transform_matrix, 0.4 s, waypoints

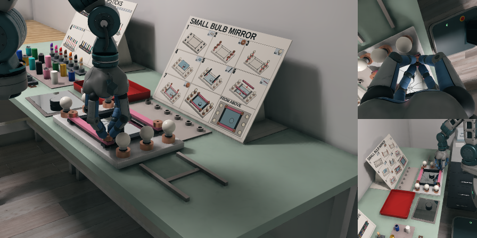R 406 -193 69, 0 0 -100, -40 92 0, 14, tips 0 -17 157, 17 0 158, 0 17 157, -17 0 158. Camera -68 -1047 501, 58 72 -38, 79 -62 4
matrix: -0.918 -0.396 0.002 0.406 -0.396 0.918 -0.002 -0.193 -0.001 -0.003 -1.000 0.069; gripper: 0.014; thumb: 0.000 -0.017 0.157; index: 0.017 0.000 0.158; middle: 0.000 0.017 0.157; ring: -0.017 0.000 0.158

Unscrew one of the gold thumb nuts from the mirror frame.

matrix: -0.907 0.421 0.001 0.405 0.421 0.907 -0.002 -0.193 -0.002 -0.002 -1.000 0.071; gripper: 0.013; thumb: 0.000 -0.017 0.158; index: 0.016 0.000 0.158; middle: 0.000 0.016 0.157
